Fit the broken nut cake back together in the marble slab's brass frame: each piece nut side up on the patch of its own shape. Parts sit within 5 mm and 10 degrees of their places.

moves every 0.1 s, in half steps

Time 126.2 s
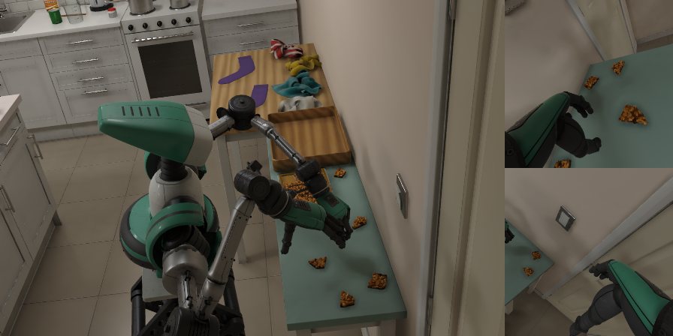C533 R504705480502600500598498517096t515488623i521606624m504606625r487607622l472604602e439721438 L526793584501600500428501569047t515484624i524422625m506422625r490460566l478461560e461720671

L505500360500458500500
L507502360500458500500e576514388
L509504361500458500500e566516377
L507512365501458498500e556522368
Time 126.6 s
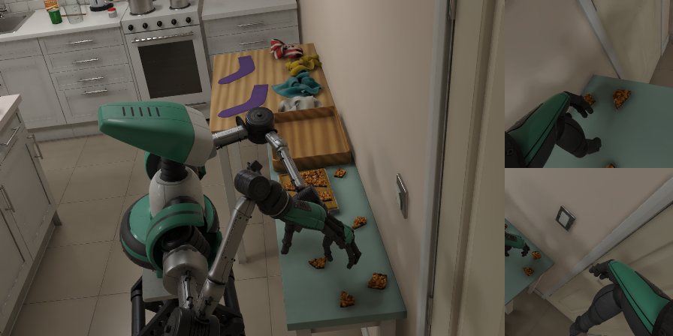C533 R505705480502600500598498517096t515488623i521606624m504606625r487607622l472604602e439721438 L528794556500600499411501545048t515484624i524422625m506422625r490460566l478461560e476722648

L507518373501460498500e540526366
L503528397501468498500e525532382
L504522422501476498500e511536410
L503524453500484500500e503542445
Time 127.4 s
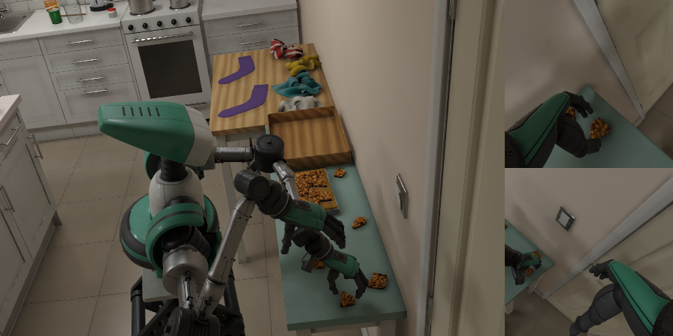C533 R504705480502600500598498517096t515488623i521606624m504606625r487607622l472604602e439721438 L529800534502600500403502523048t515484624i524422625m506422625r490460566l478461560e482732621

hold
hold
L500508500
L501516498e498522499
L501522498e496532501
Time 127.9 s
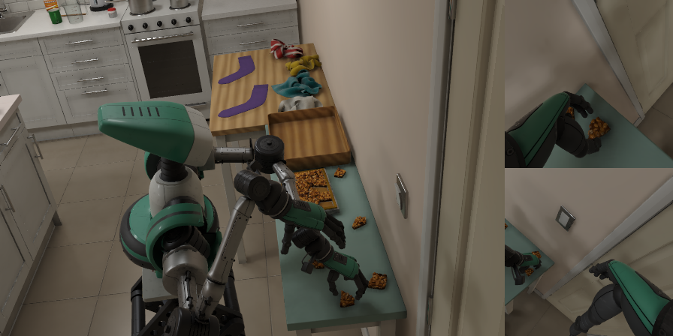C533 R504705480502600500598498517096t515488623i521606624m504606625r487607622l472604602e439721438 L529801534502600500403502523048t515484624i524422625m506422625r490460566l478461560e482734620

L500522500t500497500i500502500m500503500e496532501
L502518501t500495500i500505500m500505500e494528500
L500512500t500495500m500505500e496522501
L500506500t500495500i500505500m500505500
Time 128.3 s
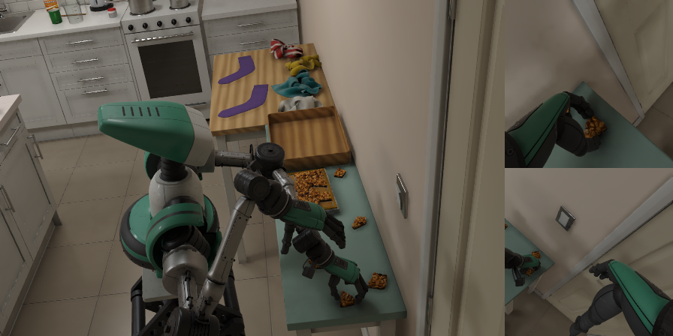C533 R504705480502600500598498517096t515488623i521606624m504606625r487607622l472604602e439721438 L529806534502600500403502523040t515481624i524426625m506426625r490460566l478461560e481740620

Lt500496500i500505500m500505500
Lt500496500m500505500
Lt500499500i499500500m500501500
Lt500496499i499500500r500500499l501500498
Lm500500499r500500497
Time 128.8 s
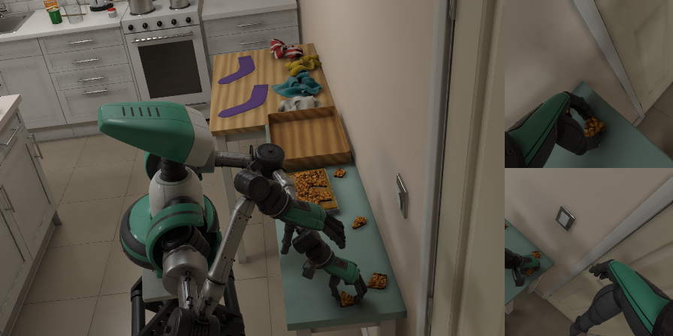C533 R504705480502600500598498517096t515488623i521606624m504606625r487607622l472604602e439721438 L529806534502600500403502523035t515478624i523428625m506429626r490460565l479461559e481740620

Lt500495499i500503500m500503499l501500497
hold
L500496500r500499498l500499498
L500480500e498504506
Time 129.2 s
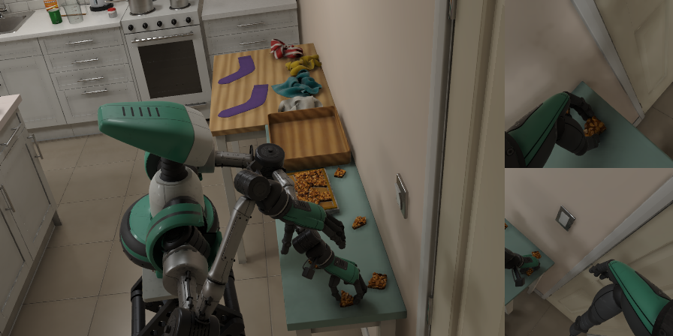C533 R504705480502600500598498517096t515488623i521606624m504606625r487607622l472604602e439721438 L529806534502600500403502523033t515478624i524429626m506430625r490459562l479460556e481740620

L499460502e497506510
L498448508500498500500e500496515
L497444518500492500500
L490456541500480500500
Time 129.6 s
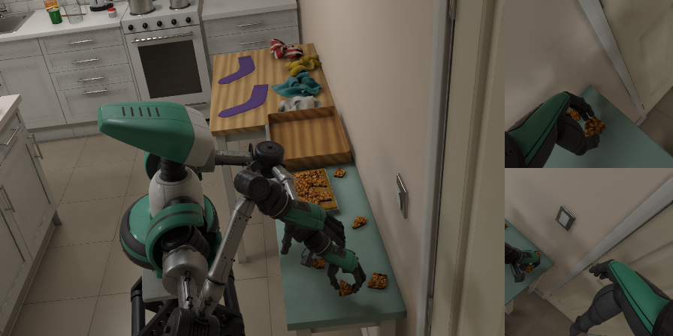C533 R504705480502600500598498517096t515488623i521606624m504606625r487607622l472604602e439721438 L528795536502600500402502519033t515478624i524429626m506430625r490459562l478460556e481740623

L485474568500466500500
L476490597500452500500e492496558
L473496615499444502500e488500565
L471500625501440502500e485496566
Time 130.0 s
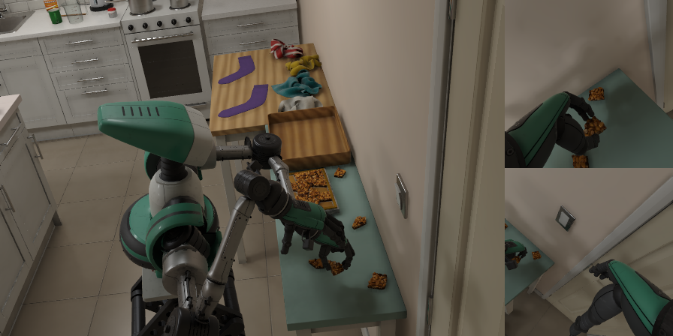C533 R504705480502600500598498517096t515488623i521606624m504606625r487607622l472604602e439721438 L524793553502600500401502490033t515477624i524429626m506430625r490459562l478460556e479739635

L470504627501438502500e483494566
L470502627502438501500e477496564
L470500627501436502500e474504563
L470500627501436502500e470506562
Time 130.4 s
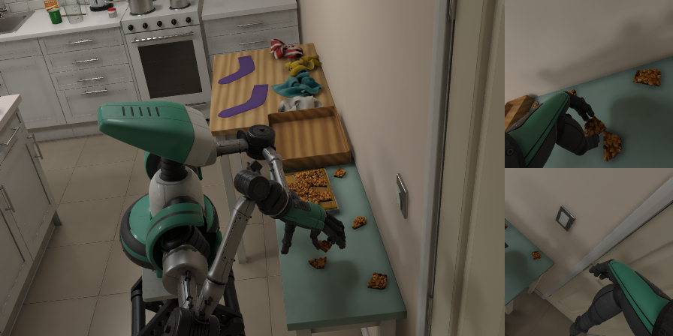C533 R504705480502600500598498517096t515488623i521606624m504606625r487607622l472604602e439721438 L517793583502600500418502443033t515477624i524430626m506430625r490459562l478460556e474738649

L470504627501438502500e470484562
L472502627501438502500e470450560
L472500627501436502500e472426554
L470500627501436502500e466432553
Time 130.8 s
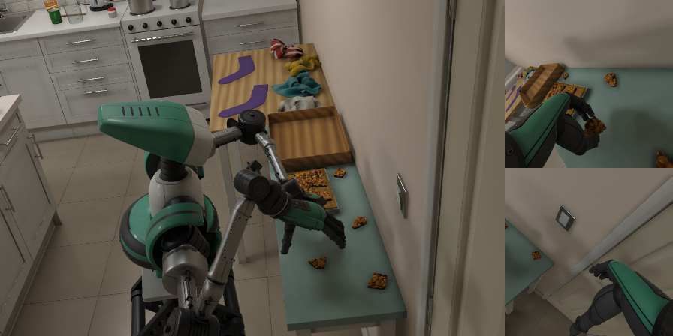C533 R504705480502600500598498517096t515488623i521606624m504606625r487607622l472604602e439721438 L512793606501600501446501416032t515477624i524430626m506430625r490459562l478460556e468730662

L470502627501438502500e455466556
L471504623501440502500e449492554
L473510615501442502500e448504550
L477512595502452501500
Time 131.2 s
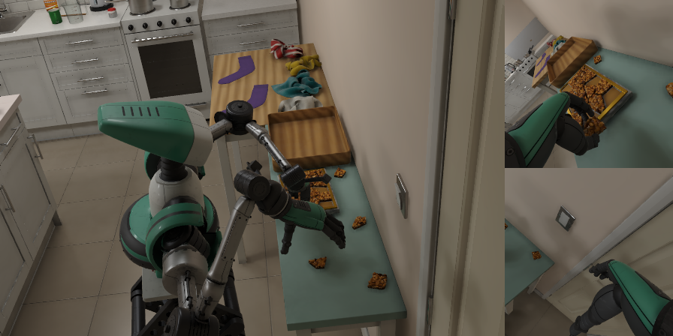C533 R504705480502600500598498517096t515488623i521606624m504606625r487607622l472604602e439721438 L505794634500600501490501400032t515477624i524430626m506430625r490459562l478460556e458726674

L483510572502464501500
L490508543500478500500
L496506522500488500500
hold
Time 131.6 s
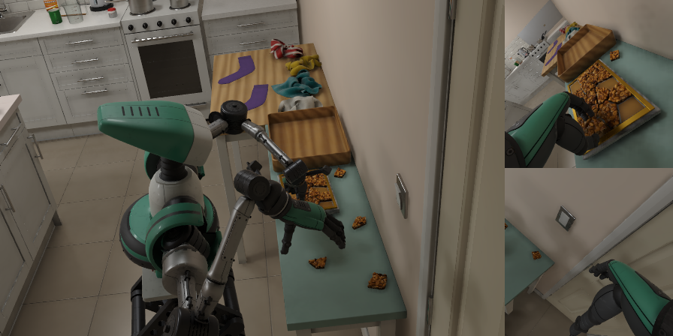C533 R504705480502600500598498517096t515488623i521606624m504606625r487607622l472604602e439721438 L504796642500600501505501400032t515477624i524430626m506430625r490459562l478460556e452728678

L499500502
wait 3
L500502500
hold
L500504500
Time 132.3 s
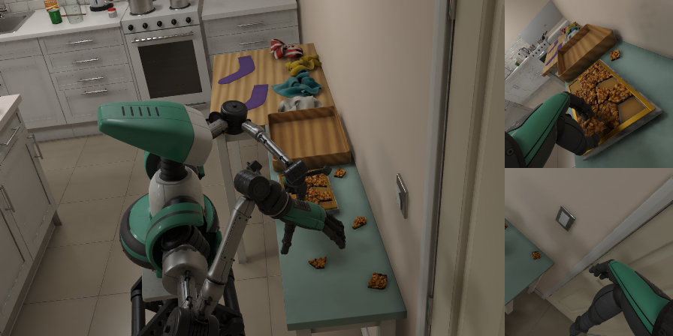C533 R504705480502600500598498517096t515488623i521606624m504606625r487607622l472604602e439721438 L504796642500600502505502400032t515477624i524430626m506430625r490459562l478460556e452728678

hold
L498504499
L498506499t501498500m500501500
L500506500t500499500i500501500
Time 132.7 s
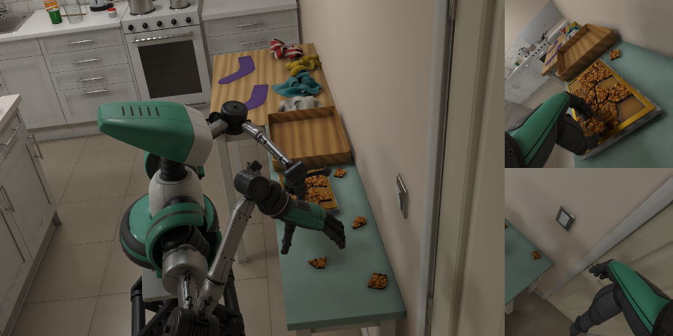C533 R504705480502600500598498517096t515488623i521606624m504606625r487607622l472604602e439721438 L503797642500600502505502400032t515477624i524430626m506430625r490459562l478460556e452728678

L500504500t500501500i500499500m500499500
Lt500501500i500498500m500498500
Lt500502500i500497500m500497500
Lt500503500i500497500m500497500
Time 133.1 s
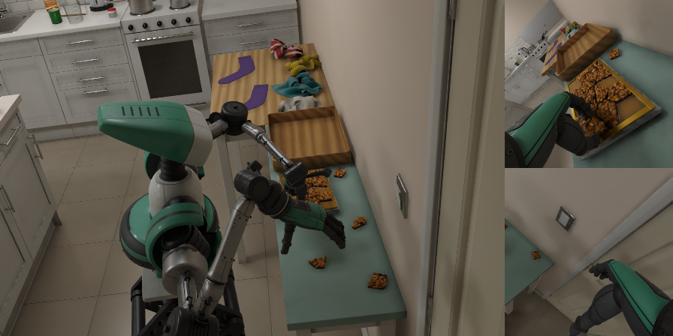C533 R504705480502600500598498517096t515488623i521606624m504606625r487607622l472604602e439721438 L503798642500600502505502400035t515479624i524428626m506429625r490459562l478460556e452728678

Lt500504500i500495500m500495500r500500501l500500501
Lr500500502l500500502
Li500498500
Lr500500502
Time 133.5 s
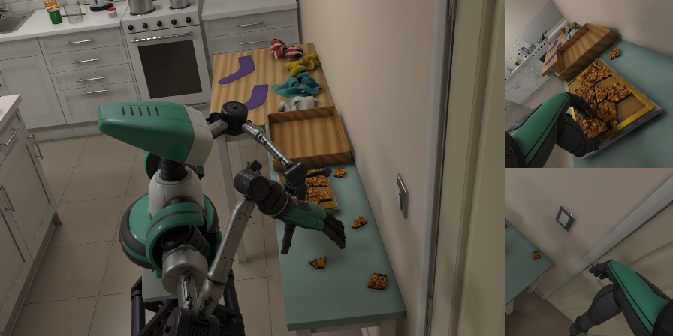C533 R504705480502600500598498517096t515488623i521606624m504606625r487607622l472604602e439721438 L503798642500600502505502400044t515483624i524423626m506423625r490459564l478460558e452728678

Lr500500502l500500501
hold
hold
Lr500501501l501501501
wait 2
L500492500
L500484500
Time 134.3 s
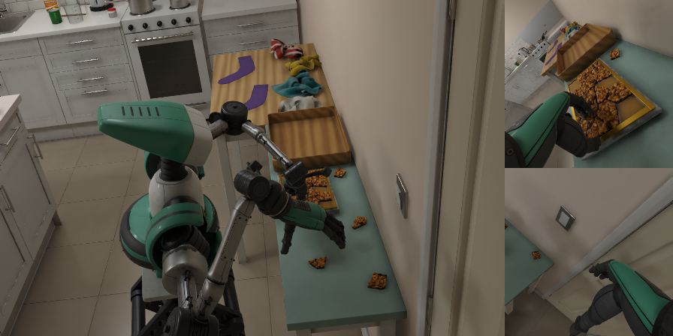C533 R504705480502600500598498517096t515488623i521606624m504606625r487607622l472604602e439721438 L503797642500600502505502400045t515483624i524423626m506423625r490460566l479461559e452728678

L502480494500504500500
L506480487500510500500t500503500i500498500m500498500
L518484466500522500500t500508500i500492500m500492500
L531490442500536500500t500513500i500487500m500487500e535488473
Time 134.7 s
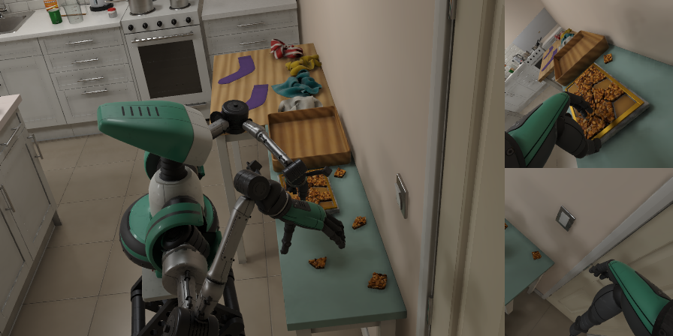C533 R504705480502600500598498517096t515488623i521606624m504606625r487607622l472604602e439721438 L506793637500600501493501400054t515487624i524418626m506419625r490460566l479461559e454727677

L542494418500552500500t500515500i500485500m500485500e547486459
L550498404500562500500e548490456
L554498397500566500500e547492451
L553500396501566498500e543492452
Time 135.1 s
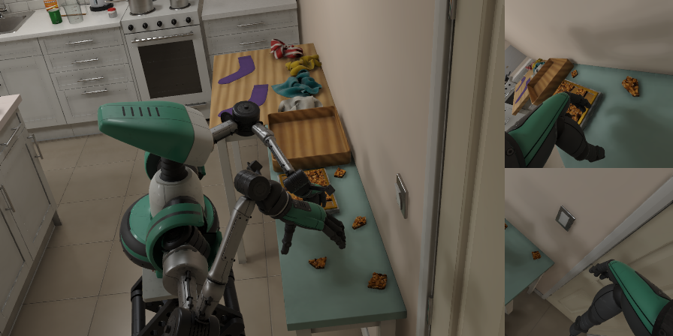C533 R505705480502600500598498517096t515488623i521606624m504606625r487607622l472604602e439721438 L517793617500600502451502413079t515500624i524406626m506406625r490460566l479461559e464725668

L553498396499566498500e539492451
L553500396499568498500e534494454
L555498395498568499500e530496454
L555500395498568499500e527498456
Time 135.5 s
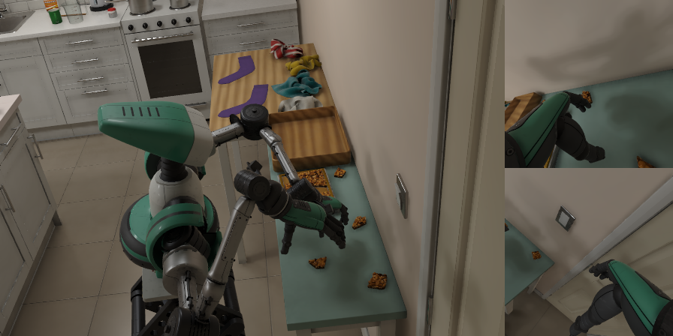C533 R504705480502600500598498517096t515488623i521606624m504606625r487607622l472604602e439721438 L528793595500600502416501446080t514501624i524406626m506406625r490460566l479461559e471723658

L555498395499568498500e525500455
L553500396499568498500e523504455
L555500395499568498500e522506452
L554504397496566499500e521510448
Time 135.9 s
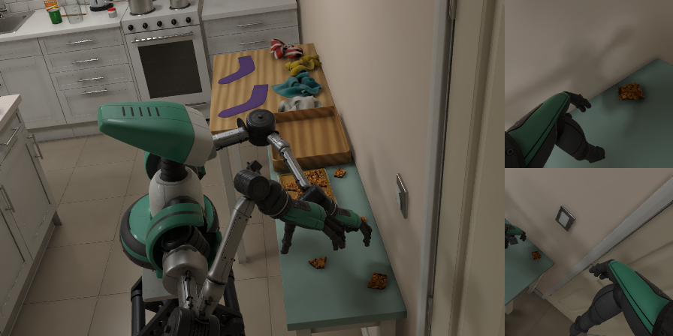C533 R504705480502600500598498517096t515488623i521606624m504606625r487607622l472604602e439721438 L539793573501600502400501492080t515500624i524406626m506406625r490460566l479461559e477723647

L553512401496564499500e520516445
L550516406497560497500e516522444
L541524422499550498500e513528446
L534524441499538498500e509526455
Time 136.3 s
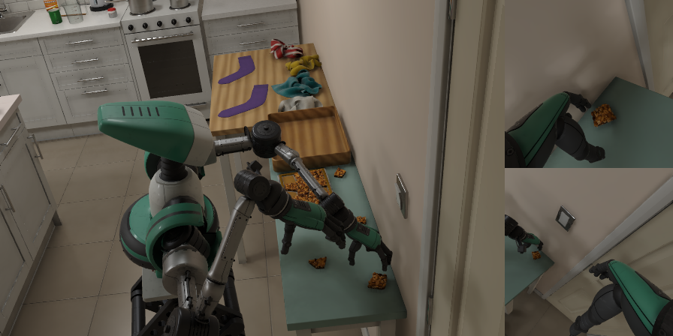C533 R504705480502600500598498517096t515488623i521606624m504606625r487607622l472604602e439721438 L548797555501600501405501531080t515500624i524406626m506406625r490460566l479461559e480727634

L520524466498524499500e504520470
L511516484496512499500
L503510497
L500504500
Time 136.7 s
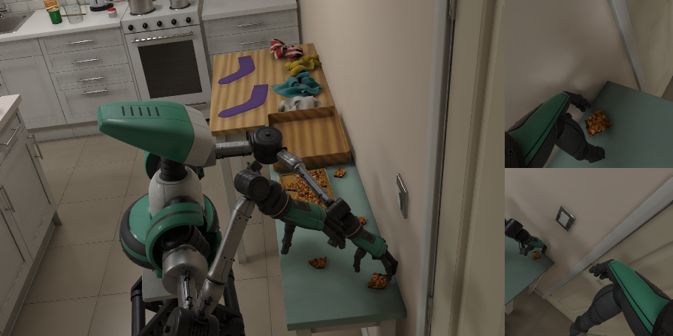C533 R504705480502600500598498517096t515488623i521606624m504606625r487607622l472604602e439721438 L550800551502600499408502539080t515500624i524406626m506406625r490460566l479461559e481730630

hold
hold
hold
L500508500
L500516500
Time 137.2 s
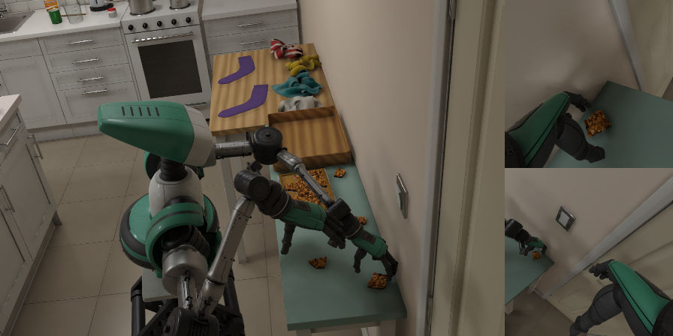C533 R504705480502600500598498517096t515488623i521606624m504606625r487607622l472604602e439721438 L550801551502600499408502539080t515500624i524406626m506406625r490460566l479461559e481731630

L500522500
L500522500t500497500i500501500m500503500
L500518500t500495500i500503500m500505500
L500512500
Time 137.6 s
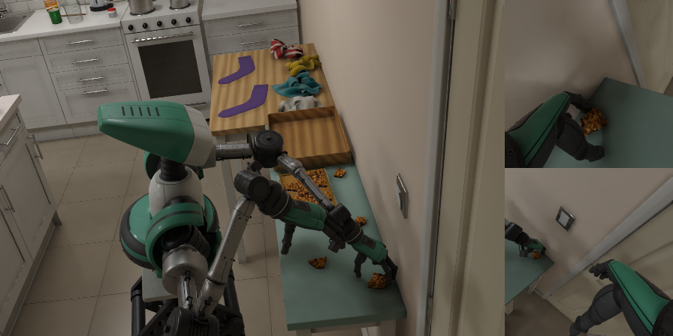C533 R504705480502600500598498517096t515488623i521606624m504606625r487607622l472604602e439721438 L551806551502600499408502539074t515497624i524408626m506409625r490460566l479461559e481733629

L500506500t500495500i500503500m500505500
Lt500495500i500503500m500505500
L500500500t500495500i500503500m500505500
Lt500496500i500503500m500505500
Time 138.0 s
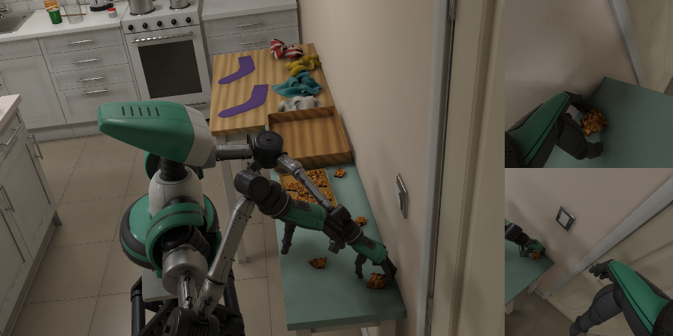C533 R504705480502600500598498517096t515488623i521606624m504606625r487607622l472604602e439721438 L551806551502600499408502539064t515492624i524411626m506415625r490460566l479461559e481734629

Lt500496500i500503500m500505500
Lt500496500i500503500m500505500
Lt500496500i500503500m500505500
Lt500496500i500503500m500505500
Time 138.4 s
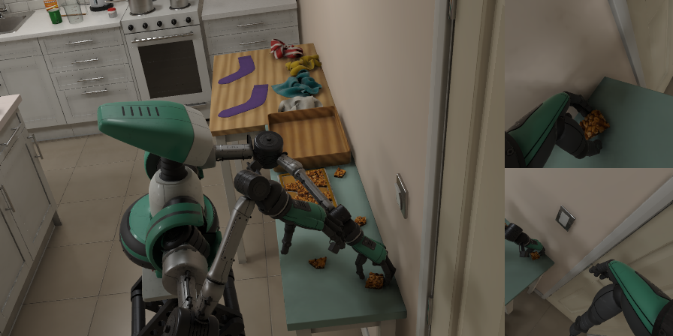C533 R504705480502600500598498517096t515488623i521606624m504606625r487607622l472604602e439721438 L551806551502600499408502539054t515487624i524415626m506421626r490460566l479461559e481734629

Lt500496500i500503500m500505500
Lt500496500i500504500m500505500
Lt500496500i500504500m500506500
Lt500496500i500504500m500506500
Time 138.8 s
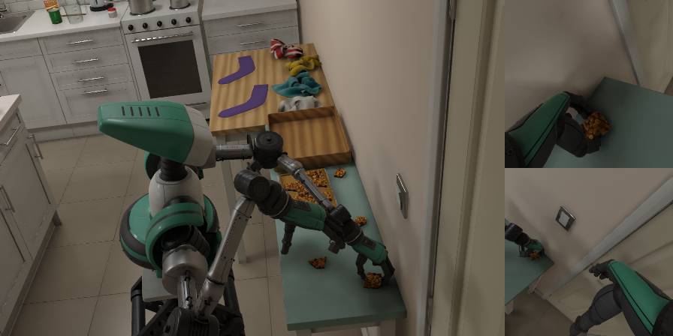C533 R504705480502600500598498517096t515488623i521606624m504606625r487607622l472604602e439721438 L551806551502600499408502539045t515483624i524419626m506427626r490460566l479461559e481734629

Lt500496500i500505500m500506500
Lt500501500i500505500m500500499
Li500506500
Li500506500
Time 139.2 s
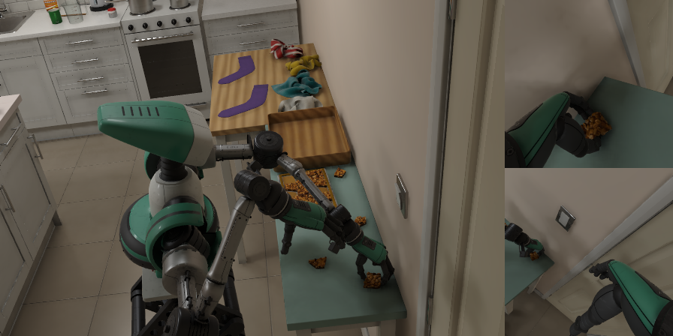C533 R504705480502600500598498517096t515488623i521606624m504606625r487607622l472604602e439721438 L551806551502600499408502539043t515484625i524425626m506428625r490460566l479461559e481734629

Li500506500
Lt500497499i500502499
L500496500t501494499m500501500r500499498l500500499
L500480500i500501499m500502500r500500497l500500498
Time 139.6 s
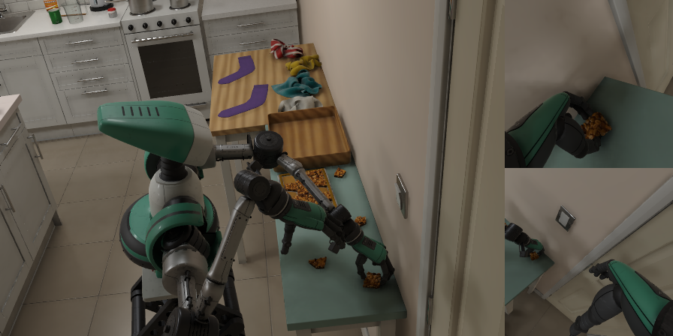C533 R504705480502600500598498517096t515488623i521606624m504606625r487607622l472604602e439721438 L551806551502600499408502539041t515483624i524426625m506428625r490460565l479461559e481734629

L499460502i500503500
L496446507t500497500r500500497l500499498
L491444516502498501500r500499498e497462526
L482456543502496501500e493464546
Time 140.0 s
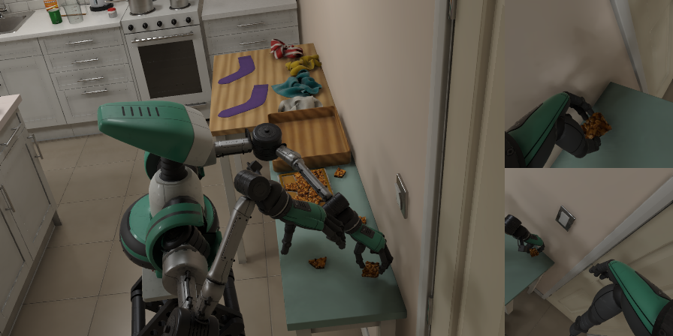C533 R504705480502600500598498517096t515488623i521606624m504606625r487607622l472604602e439721438 L549795554502600500408502538040t515483624i524427626m506429625r490459562l478460556e481729632

L470472568500494500500e484472570
L459488599500492500500e468482599
L452496617499490502500t501496500m500501500l501500499e454486610
L447502626499490502500e443488611
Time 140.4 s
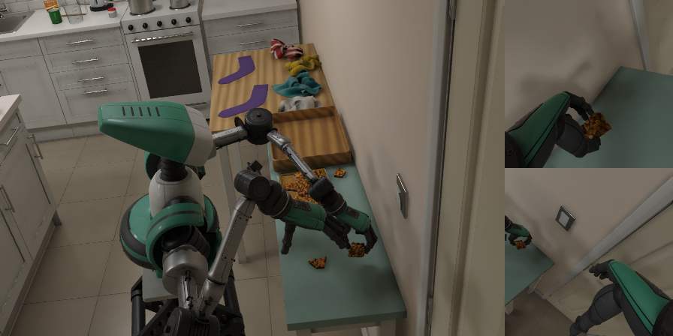C533 R505705480502600500598498517096t515488623i521606624m504606625r487607622l472604602e439721438 L541793575502600499405502532039t515482624i524428626m506429625r490459562l479460556e475724651

L447502628499490502500e435490604
L447500628501488502500e423492601
L447500628501488502500e412496596
L447500626502490501500e404498587
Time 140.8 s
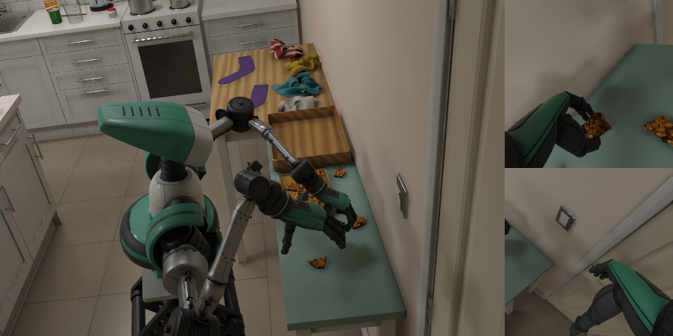C533 R505705480502600500598498517096t515488623i521606624m504606625r487607622l472604602e439721438 L530793601502600499403502524039t515482624i524428626m506429625r490459562l479460556e459722672

L447502628500490500500e397500577
L447500628500490500500e387500569
L447502628501488502500e383504558
L447500626501488502500e380506547
